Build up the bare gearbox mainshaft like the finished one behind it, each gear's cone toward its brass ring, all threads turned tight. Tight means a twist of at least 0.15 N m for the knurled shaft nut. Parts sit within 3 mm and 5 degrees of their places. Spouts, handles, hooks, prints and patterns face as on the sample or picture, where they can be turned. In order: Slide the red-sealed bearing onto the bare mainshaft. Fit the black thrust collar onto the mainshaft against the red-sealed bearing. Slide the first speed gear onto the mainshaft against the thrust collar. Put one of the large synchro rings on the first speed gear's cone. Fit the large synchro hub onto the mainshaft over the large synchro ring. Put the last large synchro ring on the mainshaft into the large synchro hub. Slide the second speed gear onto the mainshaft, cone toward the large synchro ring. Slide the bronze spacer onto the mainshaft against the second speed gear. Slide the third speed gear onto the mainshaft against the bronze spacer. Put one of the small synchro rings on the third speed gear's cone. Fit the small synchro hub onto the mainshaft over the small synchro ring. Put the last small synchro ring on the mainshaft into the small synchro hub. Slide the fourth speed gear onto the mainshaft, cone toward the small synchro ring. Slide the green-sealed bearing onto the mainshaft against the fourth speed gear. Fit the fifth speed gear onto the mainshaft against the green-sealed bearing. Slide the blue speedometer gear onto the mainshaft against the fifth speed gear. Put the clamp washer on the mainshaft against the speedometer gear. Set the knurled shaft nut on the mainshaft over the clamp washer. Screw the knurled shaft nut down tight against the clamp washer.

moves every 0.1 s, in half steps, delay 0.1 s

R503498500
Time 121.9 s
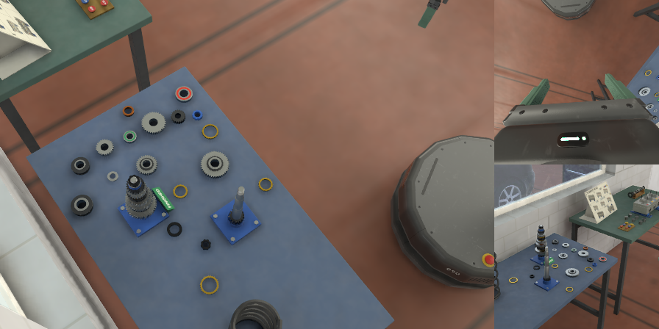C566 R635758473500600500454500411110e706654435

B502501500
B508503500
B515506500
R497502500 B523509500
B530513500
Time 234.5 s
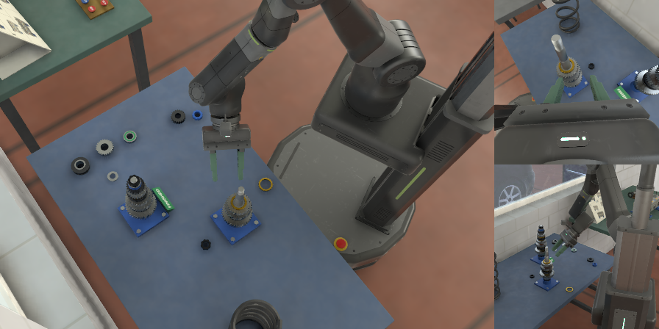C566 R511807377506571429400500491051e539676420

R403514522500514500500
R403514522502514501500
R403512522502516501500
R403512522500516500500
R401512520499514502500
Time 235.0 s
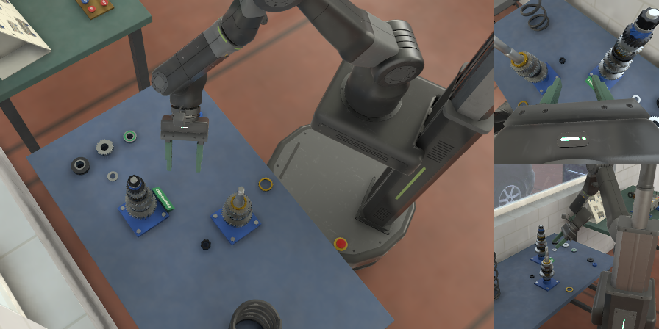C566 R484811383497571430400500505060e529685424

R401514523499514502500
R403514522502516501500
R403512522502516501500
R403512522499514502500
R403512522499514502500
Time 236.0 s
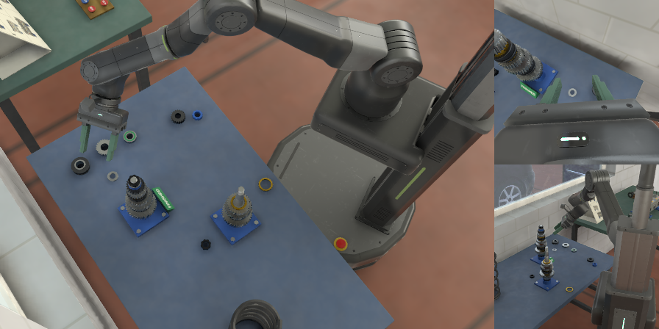C566 R428819395478571433405501532060e510713430

R442564515500510503500
R468570508
R487566503
R500546500500502500500
R504528501
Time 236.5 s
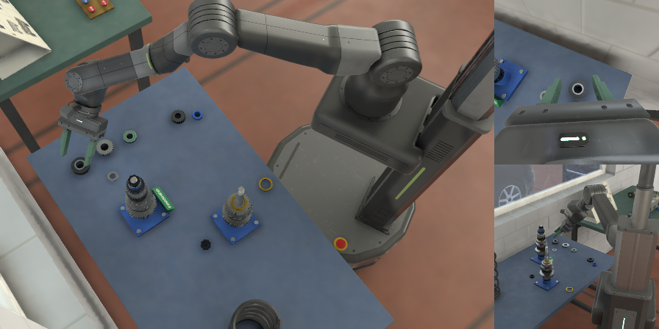C566 R414836398473571434407500538060e502734431

R502510501
hold
hold
R503498500
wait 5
R503496500
hold
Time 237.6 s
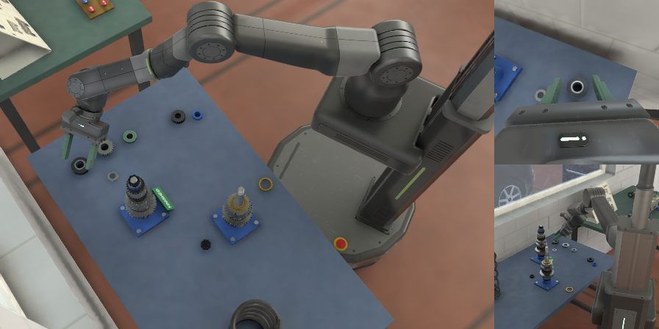C566 R414840398473571435408500538060e502737431

hold
hold
R502510501
R502522501
R503530500
R503530500
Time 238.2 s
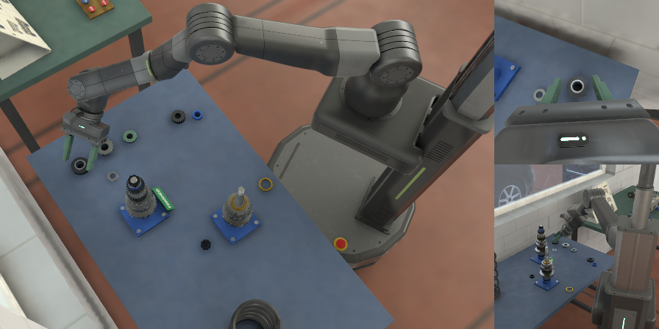C566 R414842398473571435408500538060e501739431

R503524500
R502512501
hold
hold
R503498500500500500473
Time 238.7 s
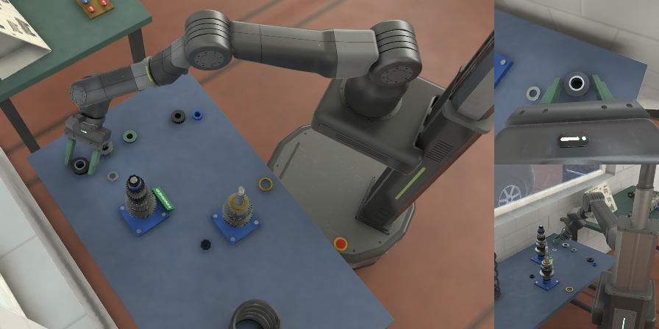C566 R414848398473571435408500538060e501744431

hold
hold
hold
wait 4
R502484501
R504468501
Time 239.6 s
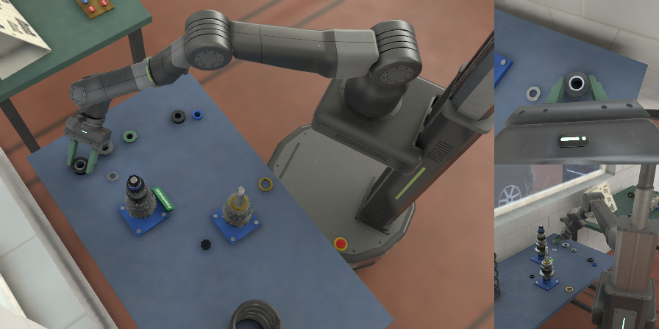C566 R414848398473571435408500538047e501744431

R510442500
R518422499499496502500
R542418498499492502500
R568426496500490500500
R585436494500488500500
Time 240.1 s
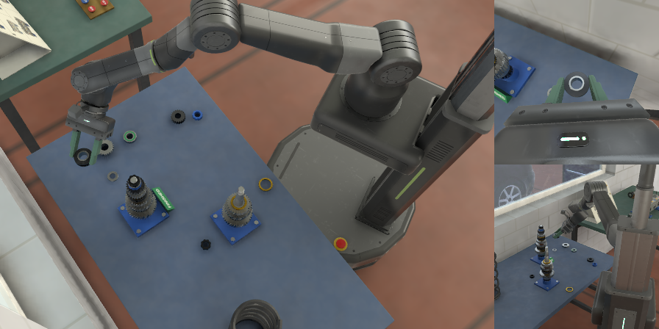C566 R421831398475571434406500535047e504728431

R593446493500486500500
R594452491500484500500
R594452489500484500500
R594452486498484499500
R593450480500484497500
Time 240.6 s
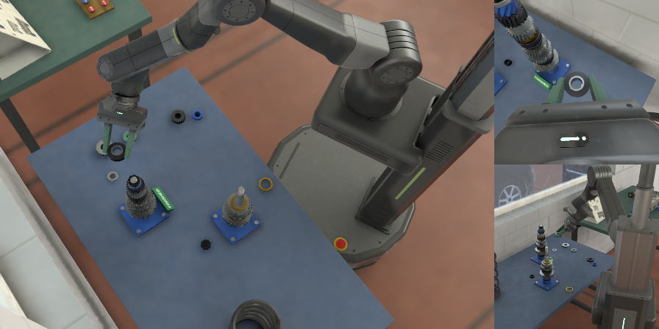C566 R446817395483571431403499523047e514704431

R591450476501484498500
R591450473500484500500
R591452470500486500500
R590452465500484500500
R587450460498484499500
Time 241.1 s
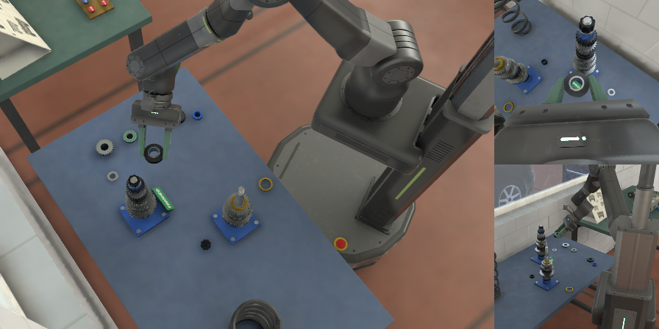C566 R473803387495571430400500507047e530683427

R584450457498484499500
R582452453500484500500
R580452452500486500500
R582454453500486500500
R585458453498486499500
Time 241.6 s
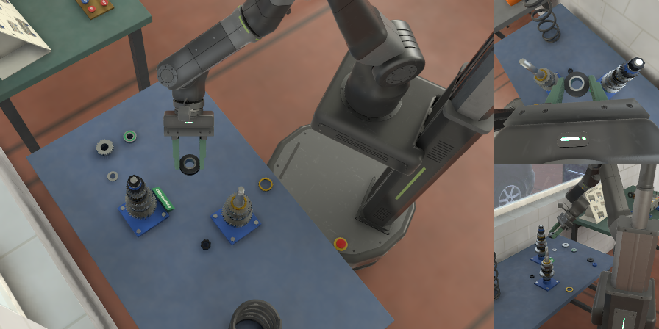C566 R495790374504571430400500494047e546670421

R586468454498490499500
R588478458500492500500
R580490467
R569498476
R548502485
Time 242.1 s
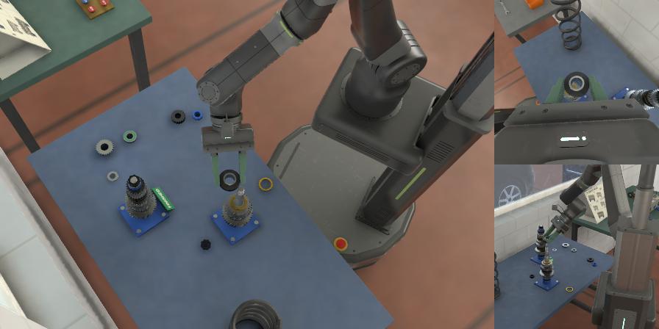C566 R516786364509571430401500488047e558664417

R529500493
R514500499
hold
hold
hold
hold
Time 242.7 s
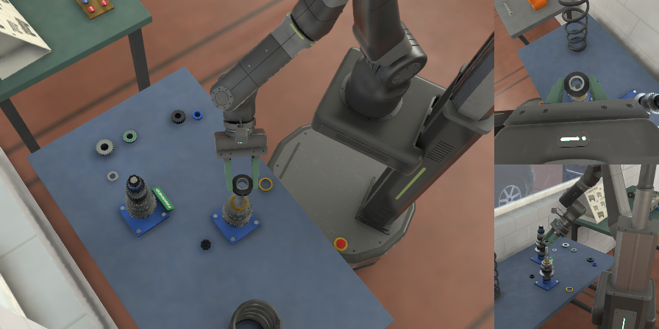C566 R521786362509571430401500487047e561663416

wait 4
R499512502
R500526500
R502546501
R503562503
R500558503
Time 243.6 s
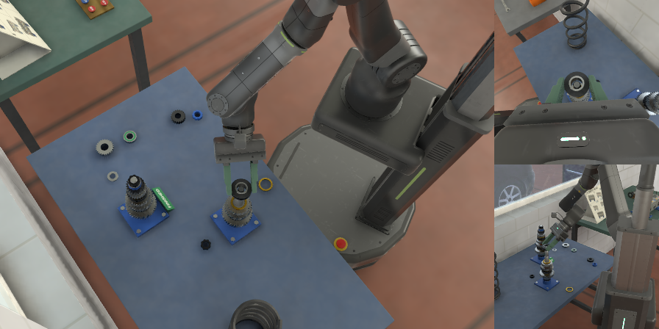C566 R521795362509571430401500487047e556666414

R500542503
R502530501
R503524500
R503522500
R501522498
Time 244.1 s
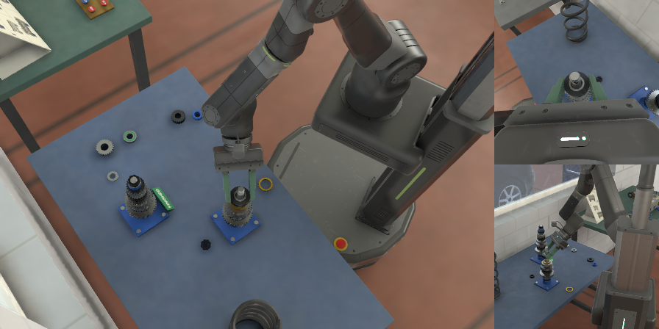C566 R521805362509571430401500487047e546673410

R501522498
R503528497
R503536497
R503538497
R503536497
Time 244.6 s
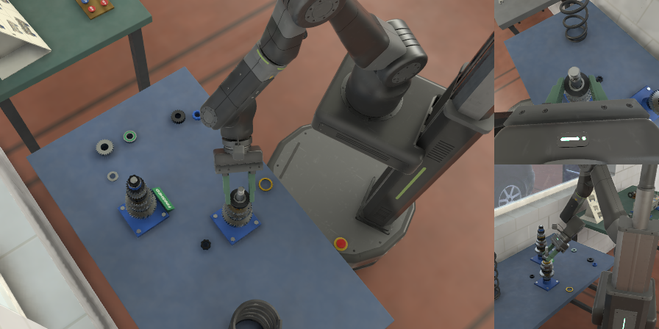C566 R521809362509570429401500488047e541677409

R503534497
R503534497
R503532497
hold
hold
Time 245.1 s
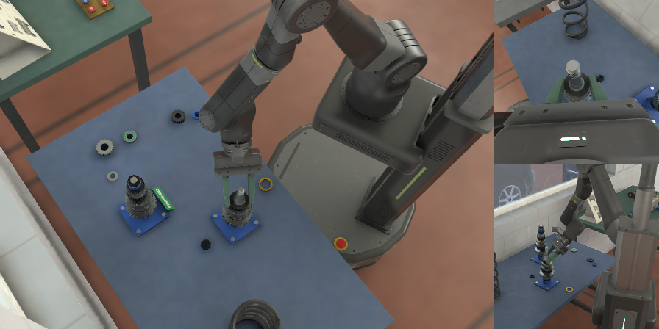C566 R521812362509570429401500487047e539680409

R503512497
R503502497503500500512
R503500497
hold
hold
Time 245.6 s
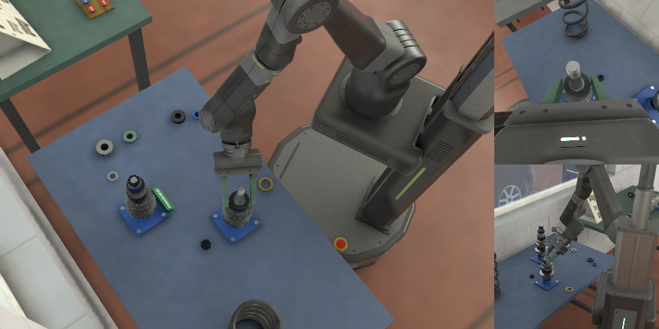C566 R521812362509570429401500488059e539679409

R500498503
R500492513
R500486523
R497478542
R500474557500500500493
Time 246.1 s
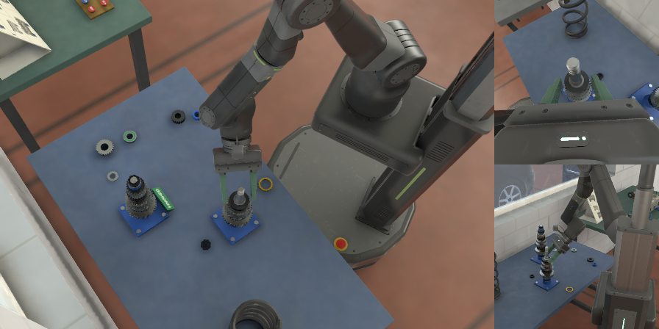C566 R521809366509571430401500488059e541677412

R515486564
R531504561
R550526553
R564544544
R565556540
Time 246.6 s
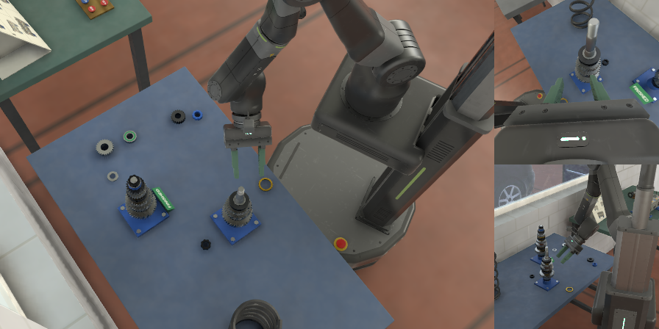C566 R529811381509570430401500488052e539676420

R561564536
R547574528
R532580521
R518574512
R509562505
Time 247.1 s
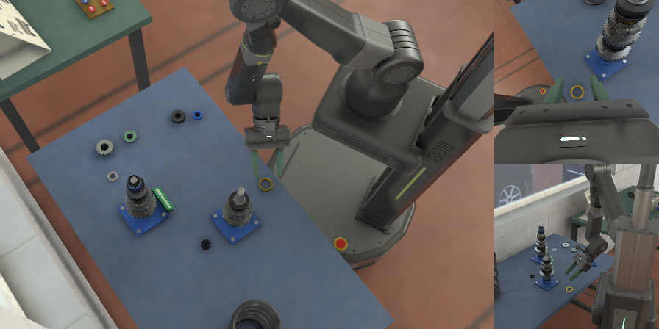C566 R541831388509570430401500488052e521694425

R503542503
R502526501
hold
R502502501
hold
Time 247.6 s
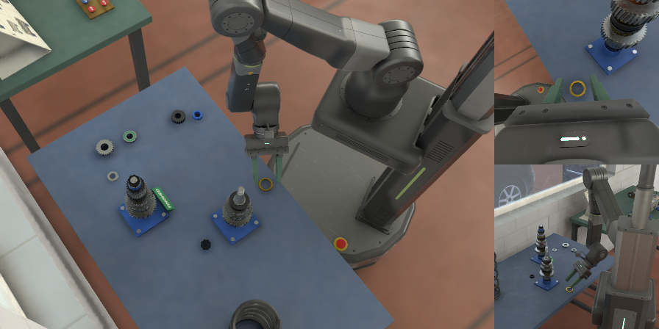C566 R542840389509571430401500488052e513707426

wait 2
R503510500
R502524501
R502532501
R502534501
R502526501
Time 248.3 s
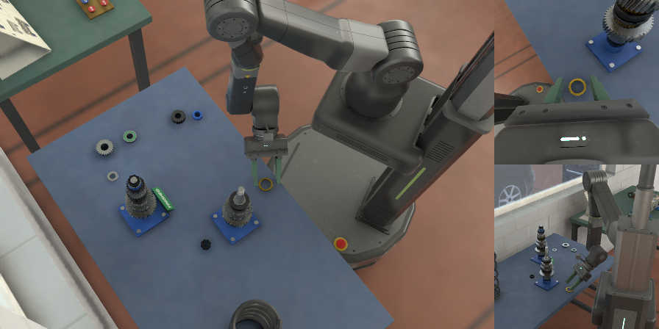C566 R542844389509571430401500487052e510712426

R502514501
hold
hold
R502498501500500500473
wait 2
R503500500
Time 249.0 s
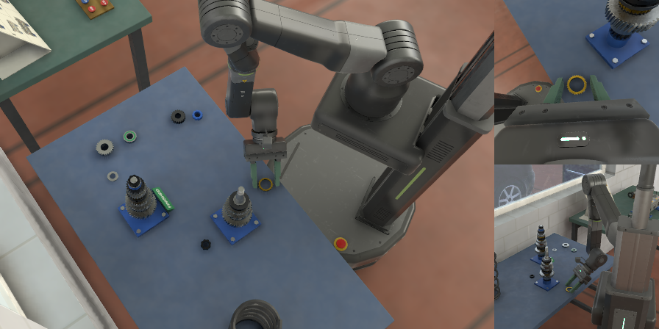C566 R542848389509571430401500488052e508717427

hold
hold
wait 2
R502486501
R502470501
R501444498
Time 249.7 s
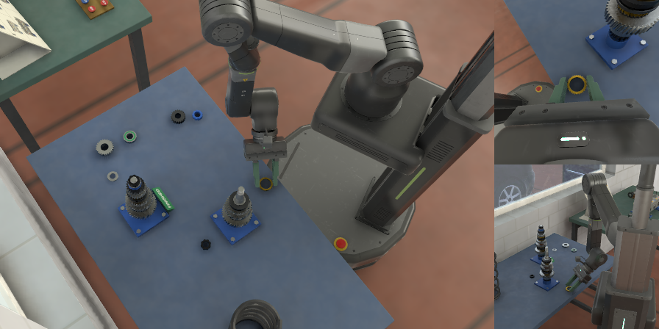C566 R542846389509571430401500488039e509716427

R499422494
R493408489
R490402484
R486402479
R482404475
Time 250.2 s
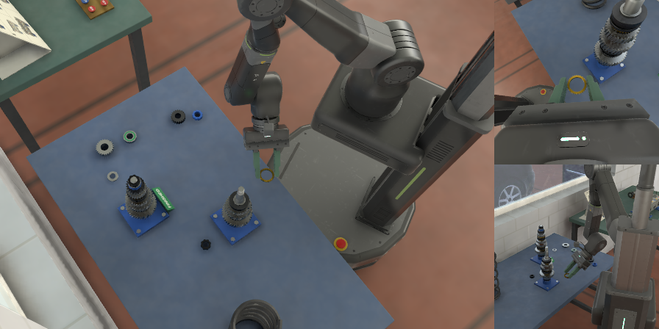C566 R539821385509571430401500488039e529685423

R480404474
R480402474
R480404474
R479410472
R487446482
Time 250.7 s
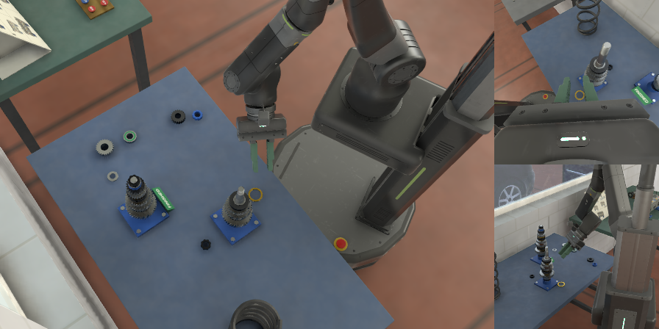C566 R533794378509571430401500488025e558663422

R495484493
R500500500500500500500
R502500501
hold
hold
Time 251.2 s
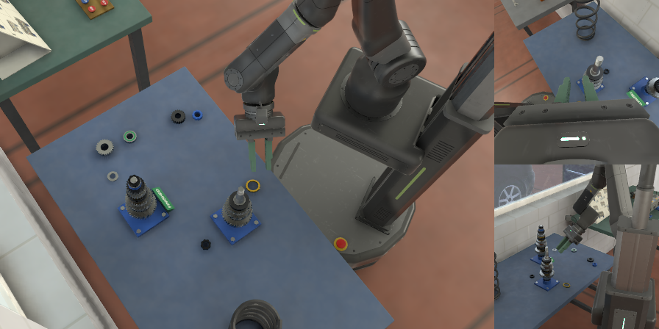C566 R532792377509571430401500487025e560662422

hold
hold
R503512505500500500527
R503528513
R501554521
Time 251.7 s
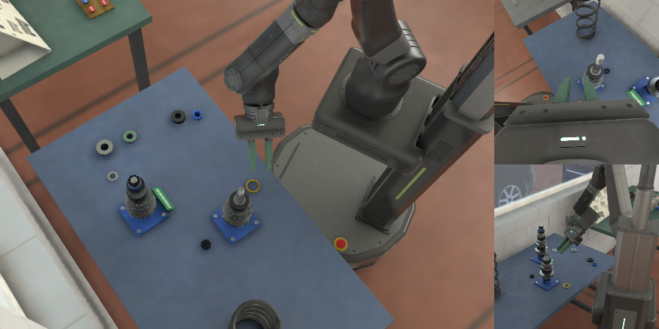C566 R533794377509571430401500487025e558663421

R502576530
R502590532
R502596532
R501602527
R502600520
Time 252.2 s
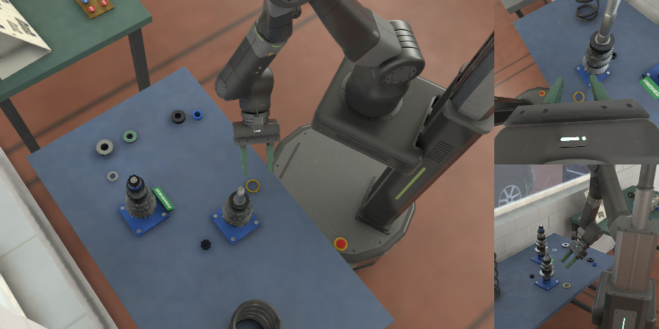C566 R533818385509571430401500487052e535679422

R503590513
R503576505
R503552503
R503530503
R502514501
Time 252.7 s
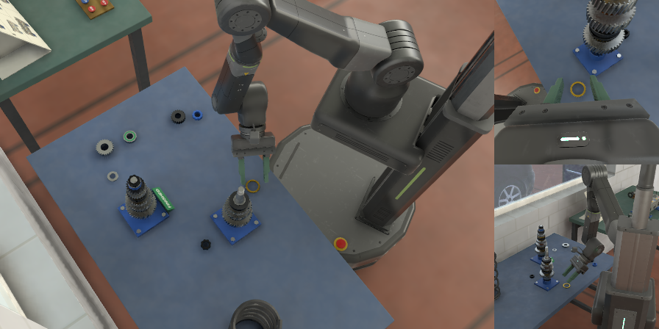C566 R533839387509571430401500487052e516703424

hold
hold
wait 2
R503510500
R502522501499498502500
R502532501
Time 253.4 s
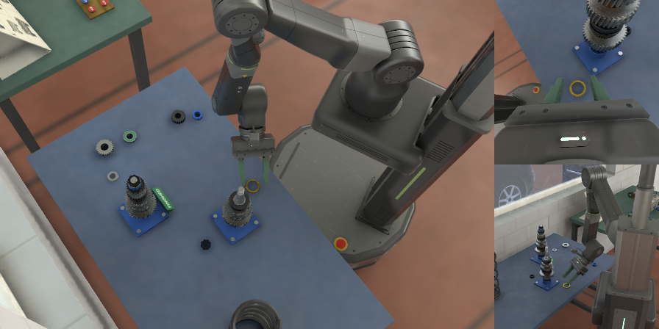C566 R533842387509571430401500487052e513708424

R502532501
R502524501
R502514501
hold
hold
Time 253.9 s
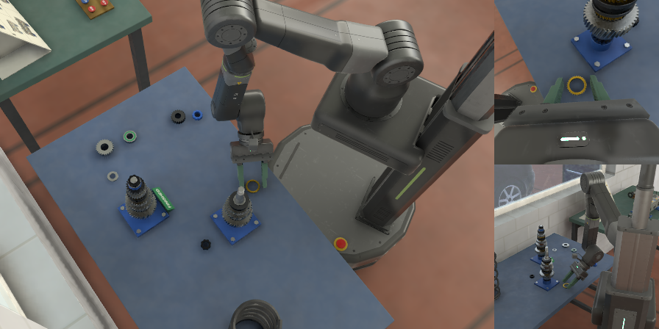C566 R533848387509571430401500487052e510714424

R503498500500500500473
hold
R502500501
hold
hold
hold
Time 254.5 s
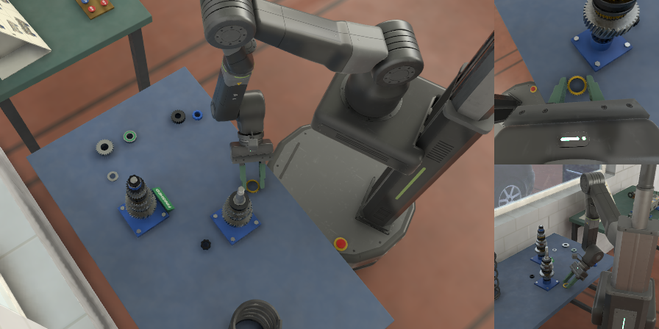C566 R533848387510570430401500487039e510714424

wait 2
R502486501
R502470501
R503446500
R503424497
R499408492
R496402486
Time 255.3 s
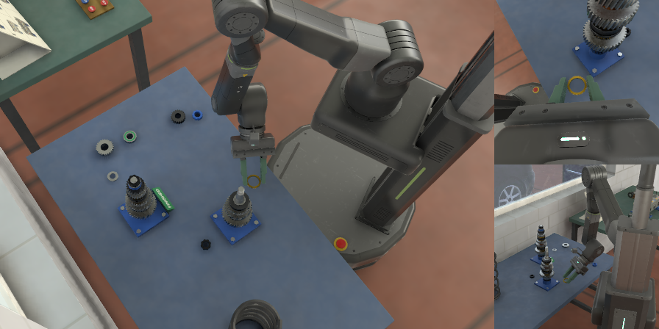C566 R533837387509571430401500487039e516702424

R494400485500500500500
R494400482
R494402479
R494402479
R492402478
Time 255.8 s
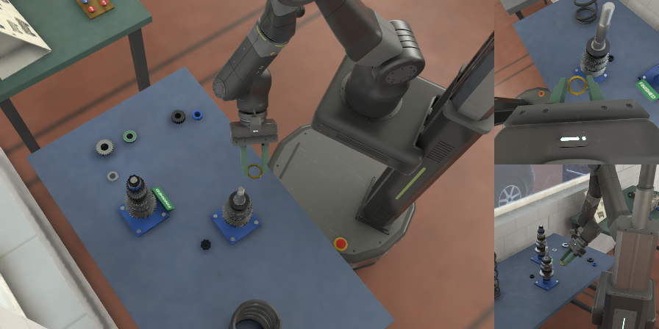C566 R531810382509571430401500487039e540675421

R489406476
R483422461
R477440446
R472468439
R474492443
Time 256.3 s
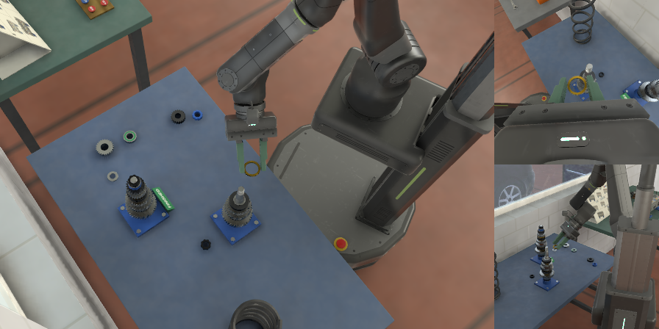C566 R526787372509571430401500487039e563661421

R480502458
R489502476
R496500489
hold
hold
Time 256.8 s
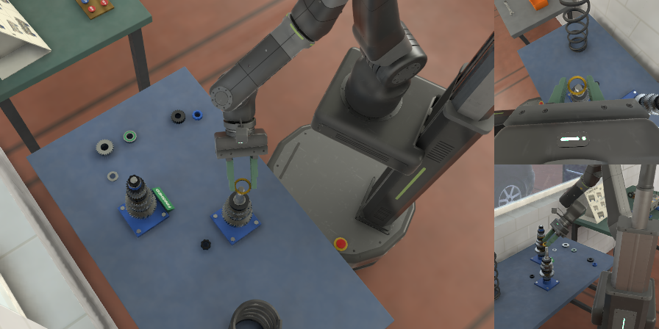C566 R522786362509571430401500487039e561663416

hold
hold
R500510503
R499522502
R499542502
R502558501
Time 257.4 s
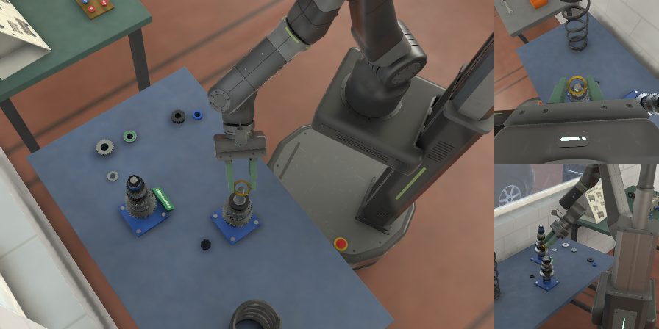C566 R521792362509571430401500487039e556666414

R502566501
R502562501
R500544503
R502526501
R503514503
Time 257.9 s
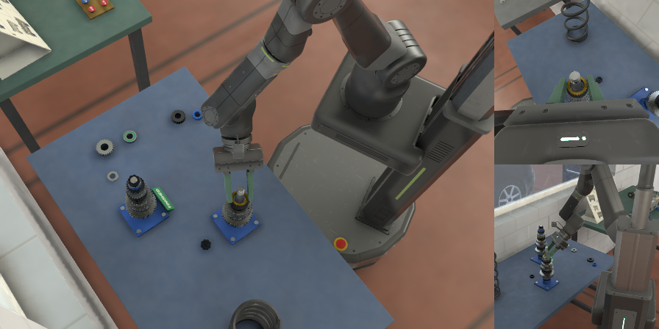C566 R521806362509571430401500487039e544675410

R502508501
R502504501
R502504501
R502504501
hold
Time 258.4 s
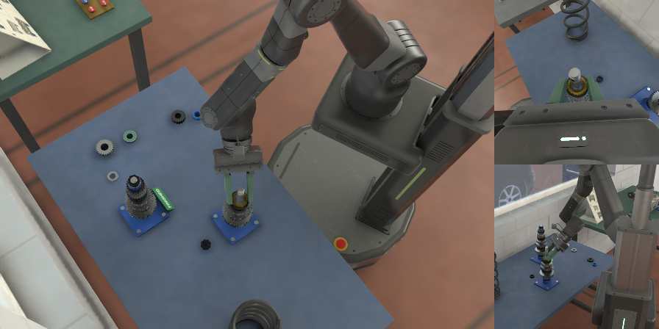C566 R521808362509570429401500487039e543676410

hold
R500500503
R500498503503502500512
hold
R502498501500500500500
hold
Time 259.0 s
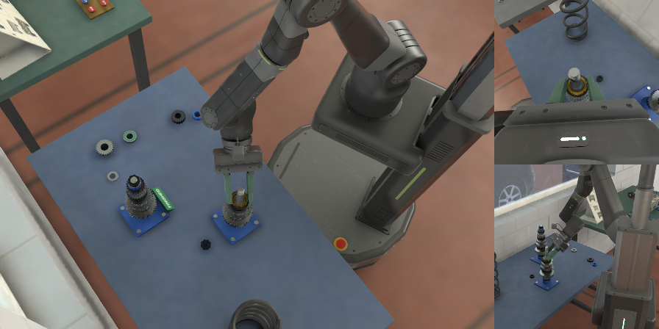C566 R521808362509571430401500487039e543676410

hold
hold
R500498503
R500494513
R499486527
R492474548
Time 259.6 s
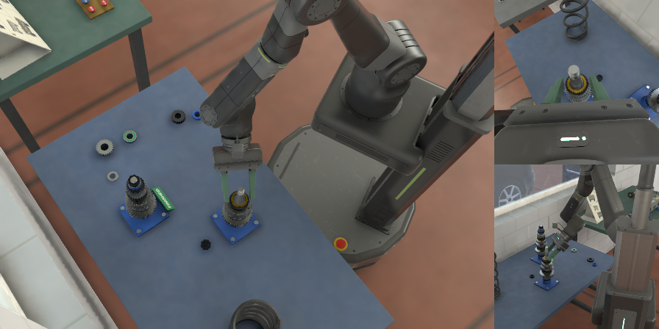C566 R521807364509571430401500487051e543675410

R481468565500500500509
R457480566500502500500
R432496558500504500500
R417512549500504500500
R410518541500506500500
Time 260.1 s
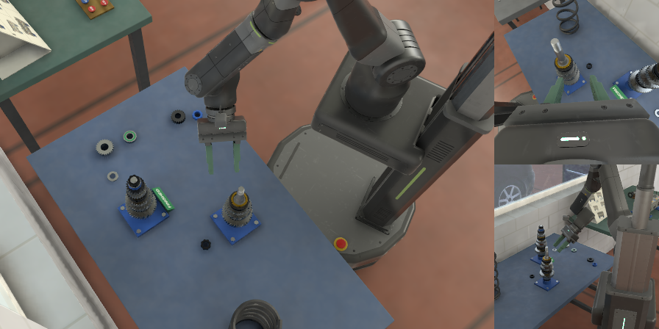C566 R509803380508571430401500489051e542673421

R409520540500506500500
R409520540502506501500
R409520540502506501500
R407520538499506502500
R407520538499506502500
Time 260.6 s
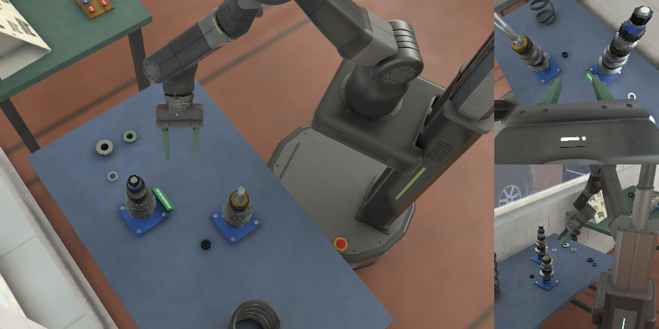C566 R480809392504571429400500495060e526687429

R410520538502506501500
R410520538502506501500
R407520538499506502500
R407520538499506502500
R409520540500506500500
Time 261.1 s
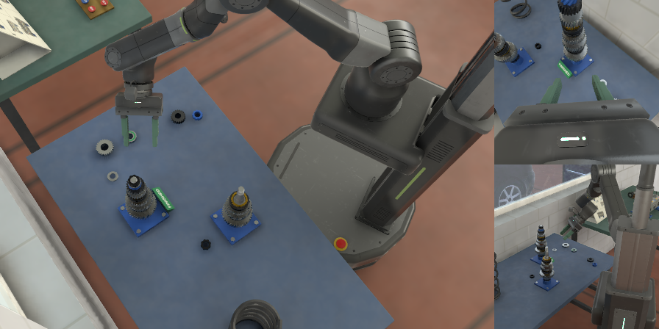C566 R456815401501570429400500499060e517699434

R410522538502506501500
R411528536500506503500
R425548532
R444568524499504502500
R469574513
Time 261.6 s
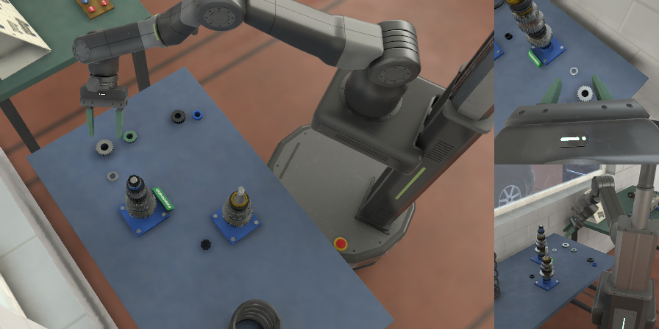C566 R433825411498571429400500503060e506720440

R488568506
R499548502
R502528501
R502512501
hold
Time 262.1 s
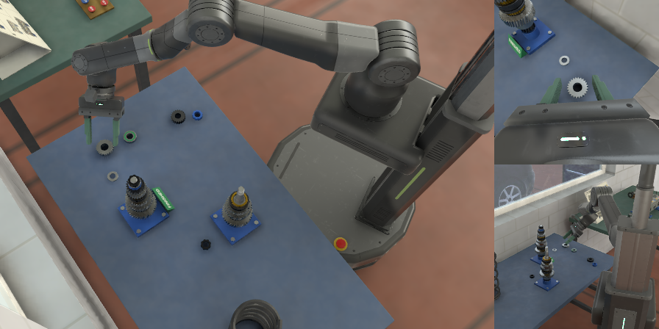C566 R429839413497571429400500504060e502736441

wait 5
R503496500
hold
hold
hold
R501508498
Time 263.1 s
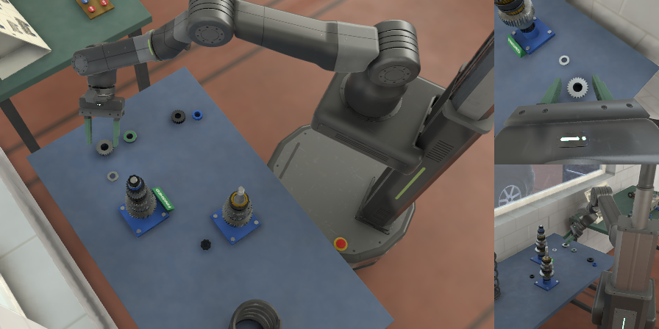C566 R430839412497571429400500504060e502736441

R503520500
R503528500
R502530501
R500522500
R503512500
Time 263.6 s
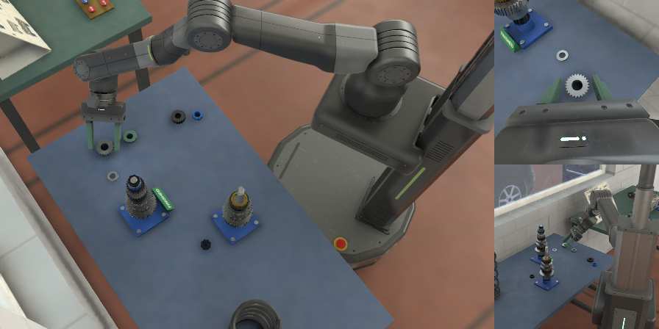C566 R430847412497571429400500504060e501742441

R503502500
hold
R502498501500500500473
hold
hold
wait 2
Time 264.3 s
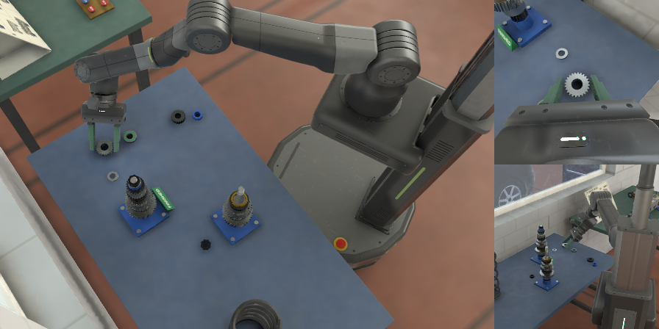C566 R430847412497571429400500504047e501742441

hold
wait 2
R503484500
R503466500
R508440496
R519420492
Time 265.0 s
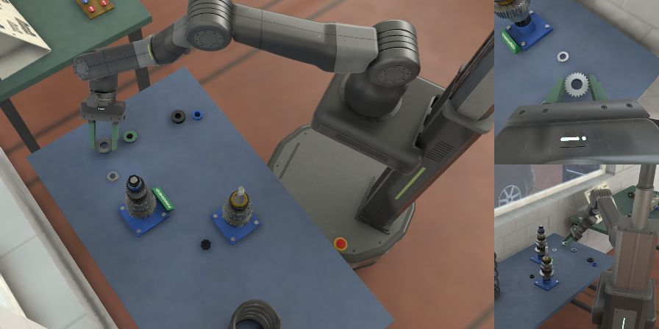C566 R430843412497571429400500504047e501739441

R539416480500498500500
R561424469500494500500
R574434459500494500500
R581442457500494500500
R582446459500494497500
